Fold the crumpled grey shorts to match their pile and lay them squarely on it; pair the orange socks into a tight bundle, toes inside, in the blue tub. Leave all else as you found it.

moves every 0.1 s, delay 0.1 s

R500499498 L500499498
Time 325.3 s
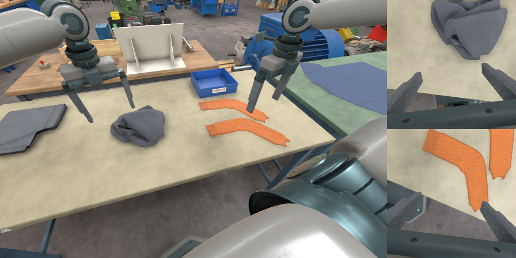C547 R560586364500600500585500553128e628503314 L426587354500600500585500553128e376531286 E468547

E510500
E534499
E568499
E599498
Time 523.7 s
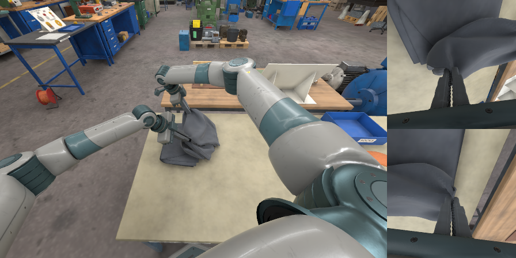C546 R491642424538591515503483598004e535559370 L489642374554579529503464593005e392586295 E471546

R471517499501500502500 L472517500499500501500
R461524499 L461524500499499502500
R458525499502499502500 L458525500
R461523499502499502500 L461524499499499502500
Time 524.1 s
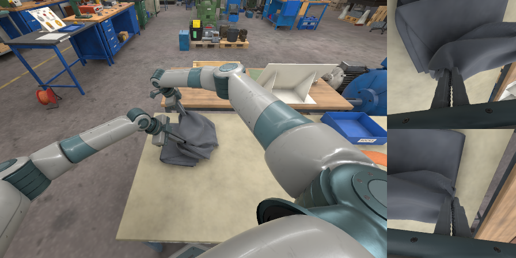C546 R481649425537592515504483598004e524565368 L479649374552580528503465594005e387589291 E471546

R466521499502499503500 L466522499e489507489
R470518499502499503500 L470519499499499502500
R473517499 L472517499
R474515499502499502500 L474516499499499502500
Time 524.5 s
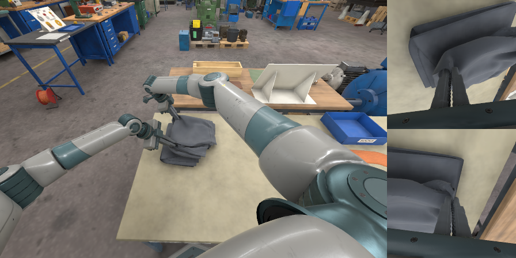C546 R470656425535592516503481598004e513570364 L469656374551581528503466594005e384591288 E471546

R476515499 L476515499
R478513499502499502500 L478513499499500502500
R481512498 L481512499500500502500
R485510498502499502500 L484510499500499502500
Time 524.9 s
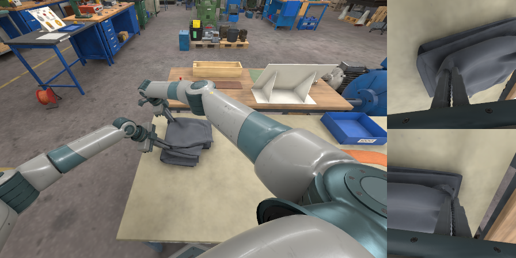C546 R463661425533593518503480598004e503574359 L461661375549583527503467594005e382593286 E471546

R488508498 L487509499500499502500
R492504498 L491505499
hold
hold
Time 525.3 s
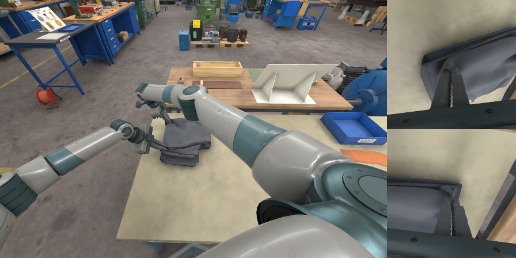C546 R460663426532593519503479598004e498576356 L459663375548583528503467594005e381594285 E471546

hold
hold
L500499499
hold
hold
L501500500
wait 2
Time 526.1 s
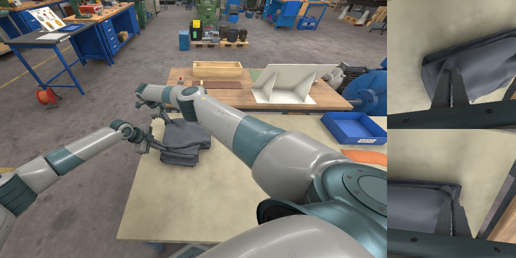C546 R460663426532593519503479598004e498576356 L459663375548583528503467594005e381594285 E471546

hold
R501500497498500501500 L500500497501500500500
R501501496497500501500 L500501496502500500500
R501502495495500501500 L500502494504500500500
R502501493496500500500e461509473 L501502494504500500500
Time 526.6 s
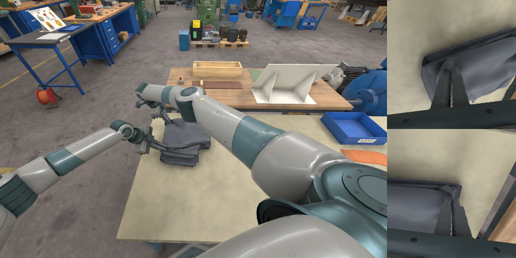C546 R460664425532593516503482598004e494577354 L459664375548583529503466594005e380595284 E471546

R502500493497500500500e467507475 L501502495503500500500
hold
hold
L501499498
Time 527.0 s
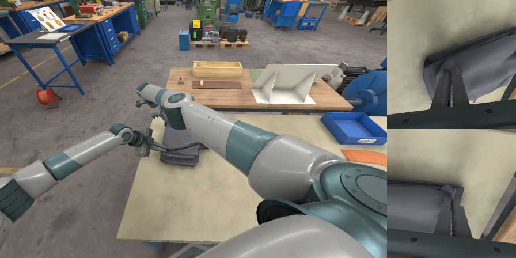C546 R460664425532594513503485599004e486579348 L459665374548582531503463593005e380596283 E471546

hold
hold
R503498495
hold
R503498495500500500510 L500499499500500500505
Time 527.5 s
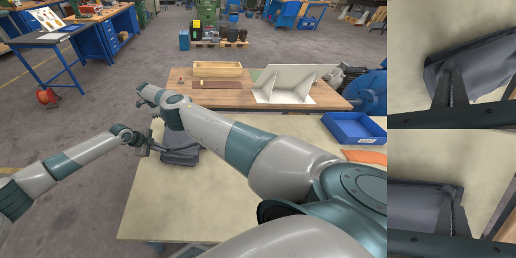C546 R460664425532594513503485599004e486579347 L459665373548582531503463593005e379596282 E471546

R503498496500500500506e506499504
R503497496500500500512e511498507 L500499498500500500514
Re513497509
R504497495500500500514e511499508 L500498497500500500509e500498501
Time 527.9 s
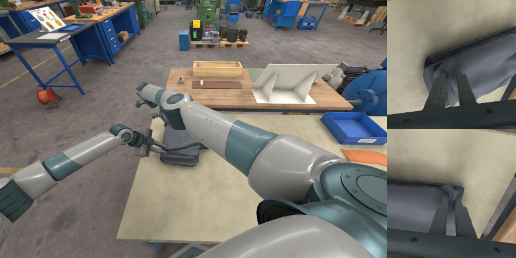C546 R460664425532594513503485599027e488578350 L459664373548582531503463593028e379595282 E471546

Re507500503 L500498497
R503496495500500501503 L499497497500500500503
R502488494 L496490494
R500477492 L492481490
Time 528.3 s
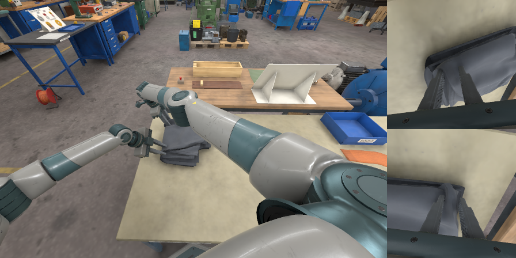C546 R459663424532594513503485599031e493577353 L458663372548582531503463593031e378595282 E471546

R499468491 L488473487
R498463490500500500505 L485468485501500500505
R497461490 L484466485
R496461489 L483466484
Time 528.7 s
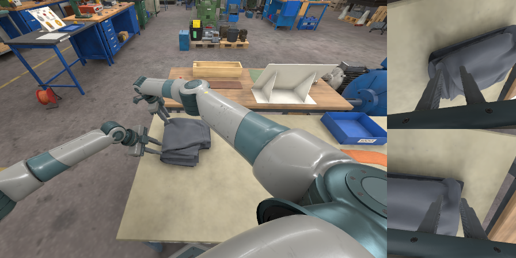C546 R458652422531594514503484599036e501570359 L453653368548582532502462592036e371590278 E471546

R498468491499500500500 L487472487
R499479494 L493482491
hold
hold
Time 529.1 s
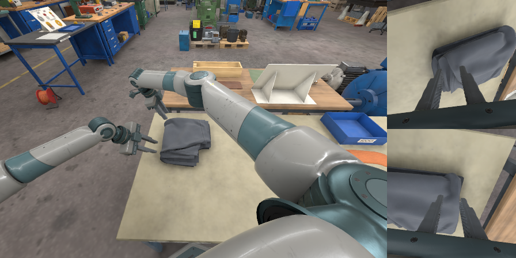C546 R457645421531594513503485599036e504565361 L451648365548582532502462592036e367587276 E471546

hold
hold
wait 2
R503499498
hold
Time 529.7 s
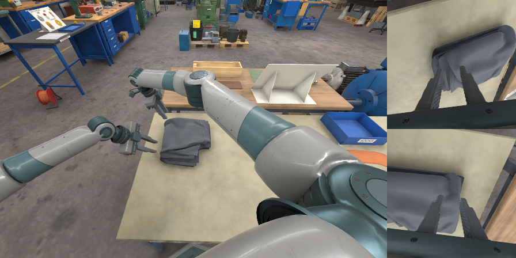C546 R458645421531594513503485599036e504565361 L450648365548582532503462593036e367587276 E471546

R503499498
hold
hold
hold
R509497499503510505509e514496506 L496496494499506503503e500491505
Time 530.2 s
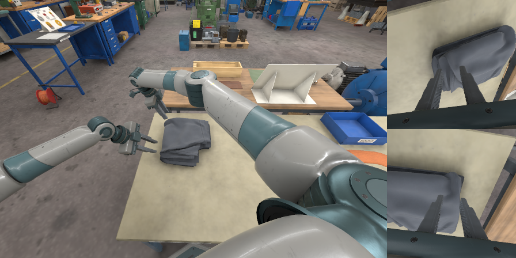C546 R458645421531594513503485599036e505565361 L450648365548582532503462593036e367587276 E471546

R516496501505520511517e535494515 L491492489498511507505
R522495503507528515500 L487489485497515509500
R523495503507531517509 L486490483496516511500
R521496503507532517500 L485490482496517511500
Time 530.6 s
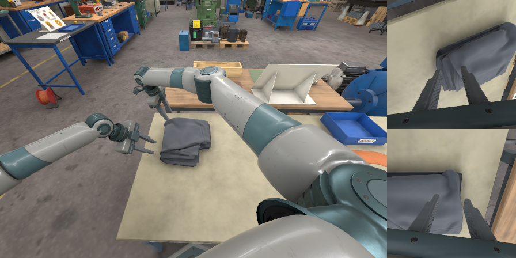C546 R462645421524596513525481595062e519563367 L448646362546585525516464592041e366581277 E471546

R519497503507533517508 L483490481496517511504
R517498503507533518500 L482491480496517510500
R516498503507533517506e547503505 L481491480496517511503
R516499503507533515500 L480492479497517511500
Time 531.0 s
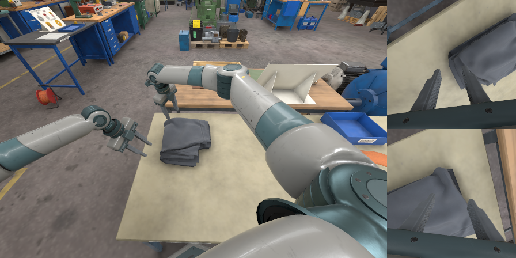C546 R469644423509598516565483574076e537564370 L441643356538592512539472588048e366575279 E471546

R515501503507533513506 L479492478498517511503
R515505503507533512500 L476492476499517511500
R515508502507533511506 L475492476499517511500
R514510502507533510500 L474493476499517511500e494480498
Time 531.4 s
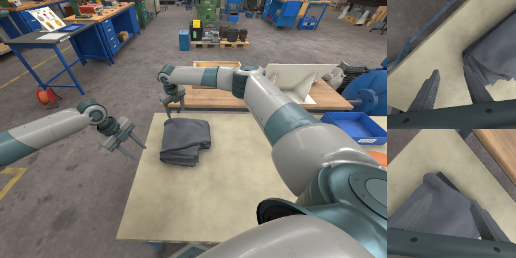C546 R473645424502598521587488548088e547566370 L435641350529595506556478580051e363569278 E471546

R513512502507533510506 L475494477499517511505e494482497
R510513502508533510500 L477495479499517511500
R507514502507532510500 L480496482499517511500
R504515501505523507500e501511498 L484497486499514510500
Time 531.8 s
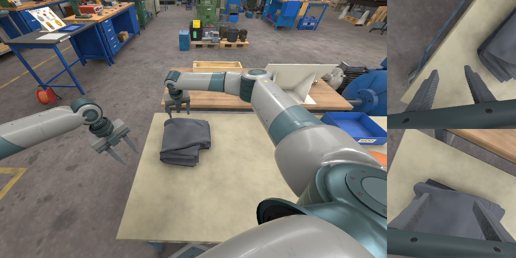C546 R477649425501596529599495513094e553570369 L427639343518598500572487568056e361564277 E471546

R503516500503513504500 L486498490500511508500
R501517499 L489499493501509507500
R500519499 L490499493501509506500
R500521499 L491499494501508506500
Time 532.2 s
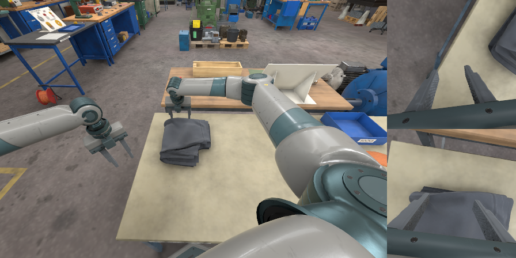C546 R478656426501595532600500497094e553573369 L422639340508600499582494557056e361561277 E471546

R500522499 L492499495501508505500
R501523499 L494500496501508505500
R500523499 L495500497501508505500
R500517499
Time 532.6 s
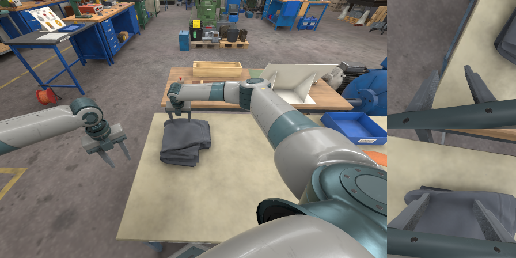C546 R478662426501595532600500497094e551577368 L420639339503600500586498550056e361560277 E471546

hold
L500499499500501501500
hold
L500499499
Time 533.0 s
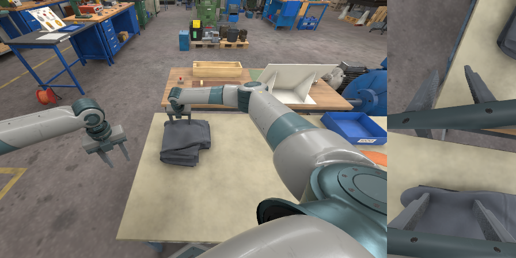C546 R478666426501595532600500497094e551578368 L420639339500600500588500547056e361560278 E471546

hold
R500498499
R500489498
R500479498
R500471498e500485504
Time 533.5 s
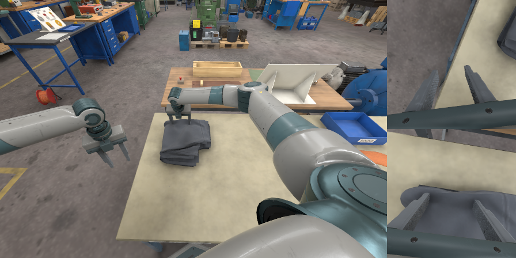C546 R478664426501595532600500497094e552577368 L420639339500600500588500547056e362560278 E471546

R500468498
R500468498
R501471496500500500492
R505473493498497499500
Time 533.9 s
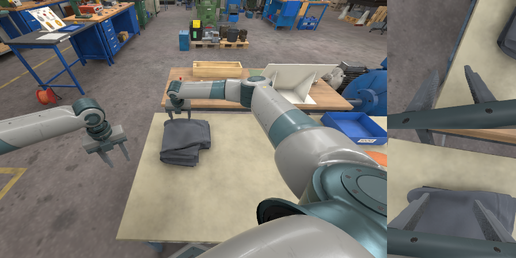C546 R478654425501595532600500497090e553572369 L420639339500600500588500547056e361560278 E471546

R511474487495493499488
R522476479493490499500
R532476471492489499491e537484498
R544478462492488499500
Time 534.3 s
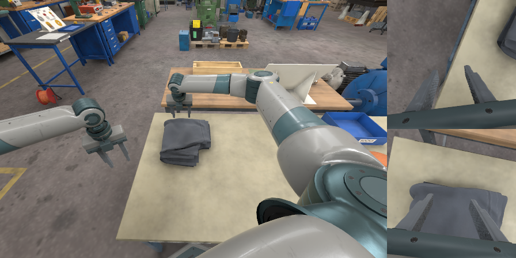C546 R483646420499596526600499506069e562568369 L420639339500600500588500547056e362560278 E471546

R553480455492488499492
R561481448492488499500
R563483447492489499500
R548488459494492499500
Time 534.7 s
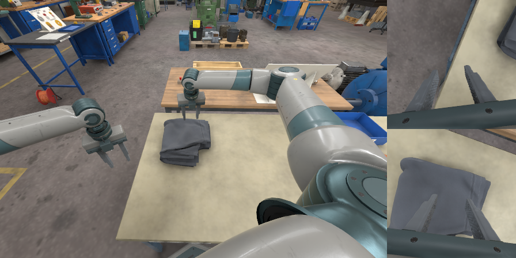C546 R498641407497598519598499518061e583563364 L420639339500600500588500547056e361560278 E471546

hold
R510497489
hold
hold
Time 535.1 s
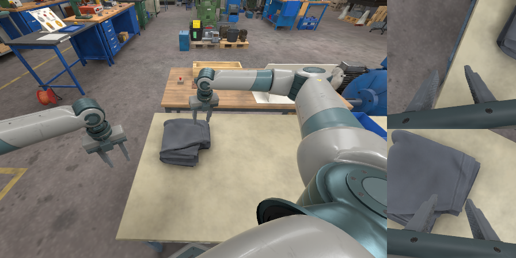C546 R507639400497599515597500523061e590563362 L419639339500600500588500547056e361560278 E471546

hold
hold
hold
hold
